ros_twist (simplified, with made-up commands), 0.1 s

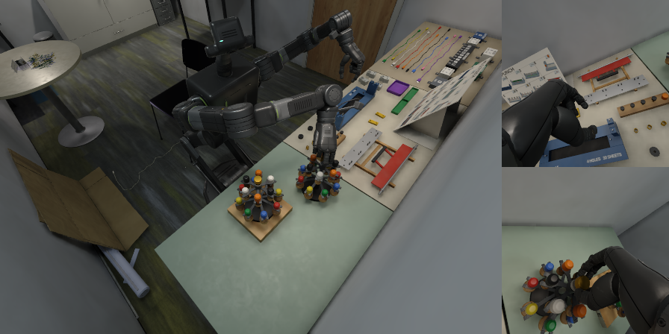R 562 6 214, 0 0 -100, 64 -76 0, 22, tips 16 29 124, 24 65 126, 6 66 125, -10 42 56, -22 42 51. L 399 399 279, 3 -20 -98, -99 -15 0, 21, tips 15 -22 124, 15 -72 126, 6 -43 74, -10 -40 66, -21 -39 59. Base. Camera 788 -553 913, -46 40 -80, 71 70 -6

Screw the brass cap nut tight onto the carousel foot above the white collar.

right_twist: {linear: {x: 0.000, y: 0.000, z: 0.000}, angular: {x: -0.04, y: 0.01, z: 2.15}}
right_gripper: {position: 0.025}
right_thumb: {thumb_x: 0.000, thumb_y: 0.000, thumb_z: 0.000}
right_index: {index_x: 0.002, index_y: 0.019, index_z: 0.003}
right_middle: {middle_x: 0.000, middle_y: 0.000, middle_z: 0.000}
right_ring: {ring_x: 0.000, ring_y: 0.000, ring_z: 0.000}
right_little: {little_x: 0.000, little_y: 0.000, little_z: 0.000}
left_twist: {linear: {x: 0.000, y: 0.000, z: 0.000}, angular: {x: 0.00, y: 0.00, z: 0.00}}
left_gripper: {position: 0.020}
left_thumb: {thumb_x: 0.000, thumb_y: 0.000, thumb_z: 0.000}
left_index: {index_x: 0.000, index_y: 0.000, index_z: 0.000}
left_middle: {middle_x: 0.000, middle_y: 0.000, middle_z: 0.000}
left_ring: {ring_x: 0.000, ring_y: 0.000, ring_z: 0.000}
left_little: {little_x: 0.000, little_y: 0.000, little_z: 0.000}
cmd_vel: {linear: {x: 0.000, y: 0.000}, angular: {z: 0.00}}
